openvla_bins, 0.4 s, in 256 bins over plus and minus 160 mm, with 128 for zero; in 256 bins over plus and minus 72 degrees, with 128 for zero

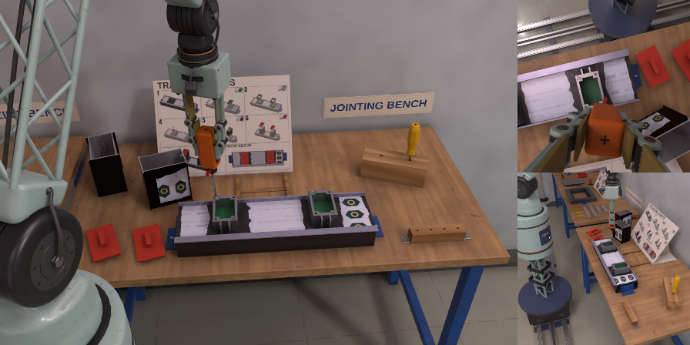R -125 -65 1271, 3 79 62, -95 -17 27, 41. Base. Camera 993, -3 -79 -61

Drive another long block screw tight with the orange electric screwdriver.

128 129 128 128 128 128 46 128 128 128
